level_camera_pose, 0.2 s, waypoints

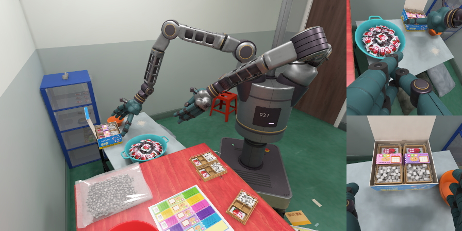R -418 781 1266, -63 73 -24, -40 -4 92, 202, tips 0 -132 224, 37 129 227, 0 129 227, -37 129 227. L 50 615 1130, -74 66 11, -14 -32 94, 0, tips 0 -26 229, 37 -15 249, 0 -49 253, -37 -15 249. Camera 890, 0 49 87, 100 1 0
R396695567437573476460496592202t500500500i500500500m500500500r500500500 L513654532426566511486468594000t500500500i500500500m500500500r500500500

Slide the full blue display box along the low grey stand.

R390695564443579477459498591202t500501500i500499500m500499500r500499500 L512654533t500469474i500501500m500517499r500501500
